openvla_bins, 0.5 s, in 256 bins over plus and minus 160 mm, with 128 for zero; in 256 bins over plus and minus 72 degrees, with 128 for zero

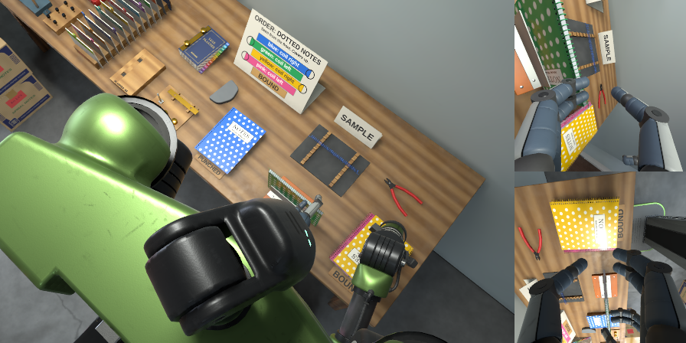R 305 198 1104, 0 34 94, -67 70 -25, 36, tips 0 -27 146, 12 26 147, -12 26 147. L 149 88 1166, 48 -48 74, 54 -50 -68, 31, tips 0 25 146, 12 -24 147, -12 -24 147. Base. Camera 1336, -1 -35 -94

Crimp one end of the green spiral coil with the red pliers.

127 128 128 128 128 128 73 128 128 128 128 128 128 128 128 128 110 110 141 78 102 131 65 128 128 128 128 128 128 128 128 128 128 128 128
